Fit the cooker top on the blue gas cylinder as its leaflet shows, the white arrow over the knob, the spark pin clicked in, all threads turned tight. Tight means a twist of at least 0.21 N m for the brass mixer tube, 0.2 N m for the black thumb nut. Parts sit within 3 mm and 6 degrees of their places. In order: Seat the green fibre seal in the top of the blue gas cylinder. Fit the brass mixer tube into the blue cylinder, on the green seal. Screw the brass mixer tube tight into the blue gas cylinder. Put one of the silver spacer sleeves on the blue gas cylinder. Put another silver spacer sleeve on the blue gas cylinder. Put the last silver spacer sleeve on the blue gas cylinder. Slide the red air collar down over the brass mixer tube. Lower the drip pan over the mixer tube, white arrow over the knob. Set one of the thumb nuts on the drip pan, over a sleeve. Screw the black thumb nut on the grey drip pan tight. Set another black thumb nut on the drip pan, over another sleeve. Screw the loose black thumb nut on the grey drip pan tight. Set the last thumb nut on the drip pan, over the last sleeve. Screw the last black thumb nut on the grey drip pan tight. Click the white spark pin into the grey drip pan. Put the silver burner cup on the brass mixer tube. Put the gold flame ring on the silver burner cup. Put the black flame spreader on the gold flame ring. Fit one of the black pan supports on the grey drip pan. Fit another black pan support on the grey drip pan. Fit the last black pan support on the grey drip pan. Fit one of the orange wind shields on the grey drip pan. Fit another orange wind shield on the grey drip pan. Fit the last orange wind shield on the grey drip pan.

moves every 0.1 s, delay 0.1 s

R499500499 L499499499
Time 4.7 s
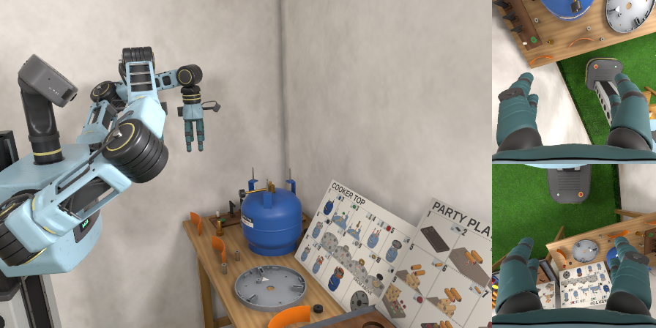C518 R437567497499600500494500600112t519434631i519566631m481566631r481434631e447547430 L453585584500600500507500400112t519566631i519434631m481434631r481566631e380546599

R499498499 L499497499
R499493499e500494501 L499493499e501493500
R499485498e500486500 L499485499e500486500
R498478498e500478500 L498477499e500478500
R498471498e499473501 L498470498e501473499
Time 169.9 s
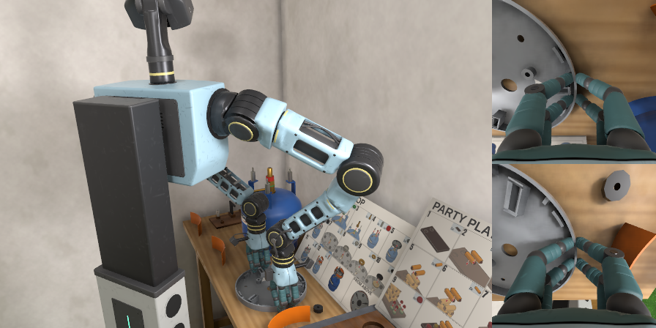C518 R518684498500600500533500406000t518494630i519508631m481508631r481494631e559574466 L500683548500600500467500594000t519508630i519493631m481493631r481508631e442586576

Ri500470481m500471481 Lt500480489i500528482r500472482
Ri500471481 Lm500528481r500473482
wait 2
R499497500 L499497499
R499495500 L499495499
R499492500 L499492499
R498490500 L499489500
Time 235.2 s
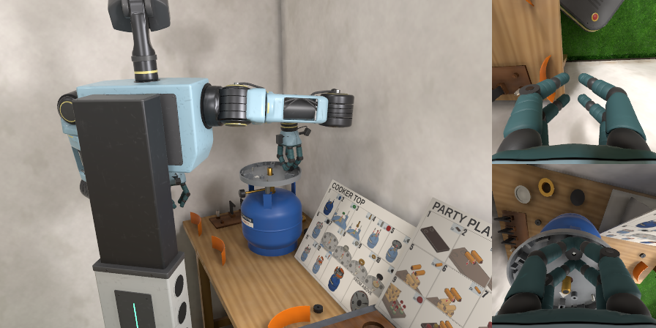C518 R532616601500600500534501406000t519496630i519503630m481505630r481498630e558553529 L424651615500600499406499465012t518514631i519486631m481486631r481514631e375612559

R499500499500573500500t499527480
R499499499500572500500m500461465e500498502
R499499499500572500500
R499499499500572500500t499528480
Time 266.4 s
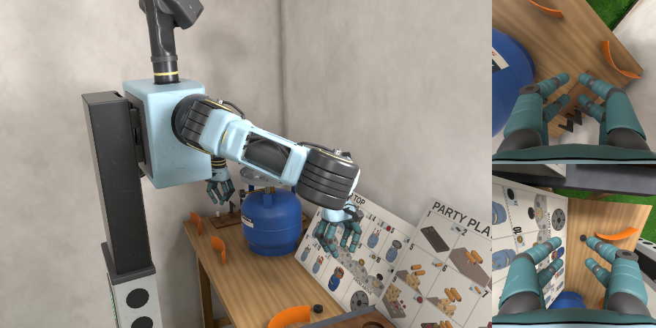C518 R553637489503600494417499444034t519475631i519525631m481525631r481475631e533562421 L466652619499600500413500550012t518514631i519486631m481486631r481514631e396601589

R489525504501446501500
R490525504501446501500
R490525504501447501500e502503504
R490525504501447501500
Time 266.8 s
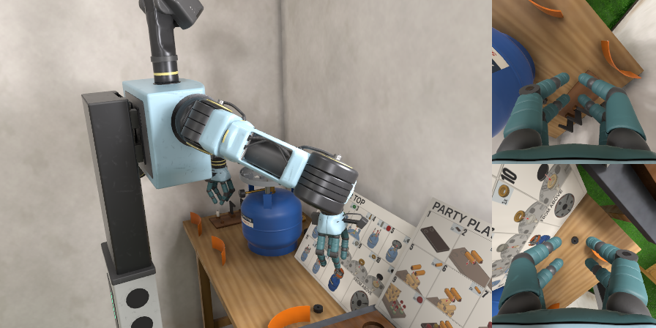C518 R549646491504600497465499406034t519475631i519525631m481525631r481475631e533564422 L466652619499600500413500550012t518514631i519486631m481486631r481514631e396601589

R490524504501447501500
R490524504500446501500
R490524504500446501500
R490525504500446501500
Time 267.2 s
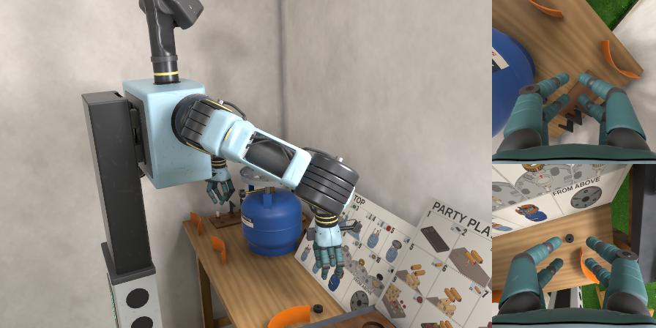C518 R546654492503600500525499403034t519475631i519525631m481525631r481475631e534566425 L466652619499600500413500550012t518514631i519486631m481486631r481514631e396601589

R490525504500446501500
R490525504499447501500
R491524504499448501500
R491523504499450501500e506505515
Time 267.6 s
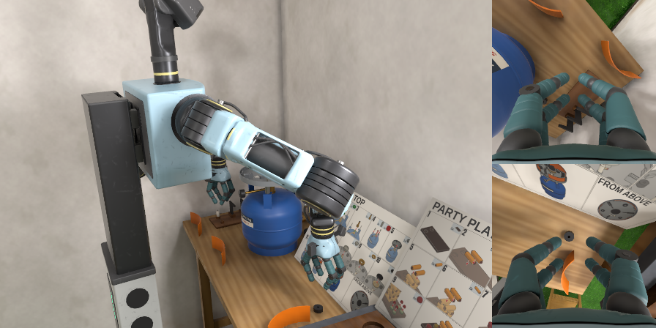C518 R543663493502600501576499435034t519475631i519525631m481525631r481475631e535569428 L466652619499600500413500550012t518514631i519486631m481486631r481514631e396601589

R493521503499456500500e506503514
R494517502499463500500
R496513501500472500500
R497509500500480500500
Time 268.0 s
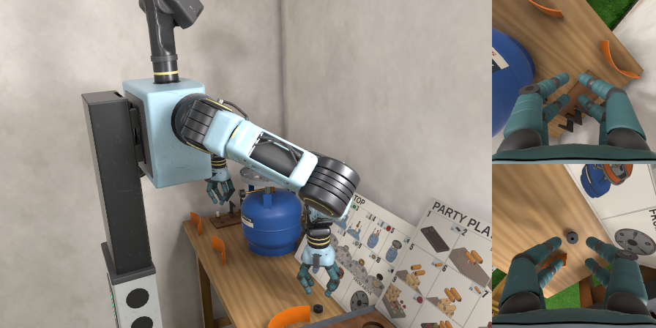C518 R541670494501600500598499479034t519475631i519525631m481525631r481475631e536570433 L466652619499600500413500550012t518514631i519486631m481486631r481514631e396601589

R499505500500489500500
hold
hold
hold
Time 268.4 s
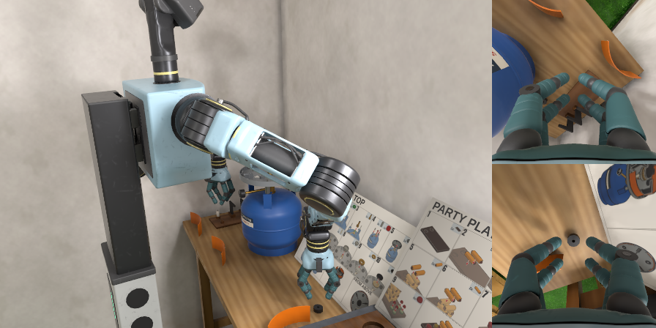C518 R541671495501600500600499492034t519475631i519525631m481525631r481475631e536570434 L466652619499600500413500550012t518514631i519486631m481486631r481514631e396601589

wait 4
R499500499
hold
R500501498
R500500499
hold
hold
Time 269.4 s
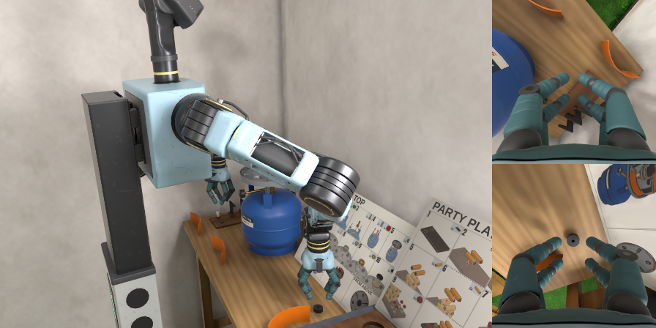C518 R541672494501600500600499492034t519475631i519525631m481525631r481475631e536570434 L466652619499600500413500550012t518514631i519486631m481486631r481514631e396601589

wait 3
R499504502500501500500
R499508505500503500500
R500513508500505501500
R501516509500506501500
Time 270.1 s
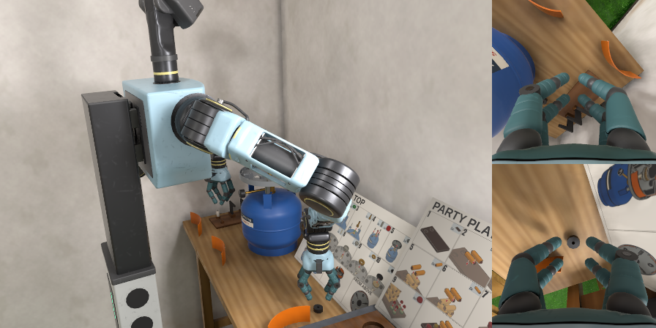C518 R541674496500600500599500489034t519475631i519525631m481525631r481475631e537572435 L466652619499600500413500550012t518514631i519486631m481486631r481514631e396601589

R501519509500506500500
R500520508501505500500
R499518505
R499515502501502500500
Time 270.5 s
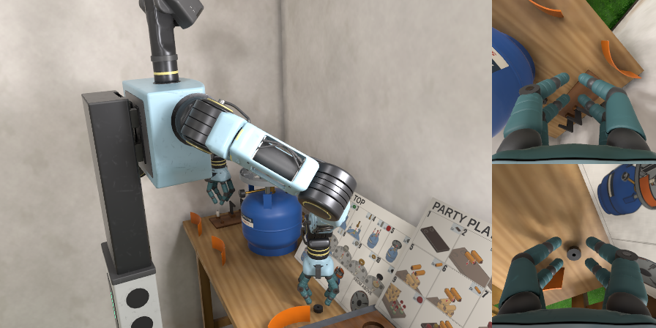C518 R541680499500600500599500484034t519475631i519525631m481525631r481475631e536576440 L466652619499600500413500550012t518514631i519486631m481486631r481514631e396601589

R499512500
R500510500
hold
hold
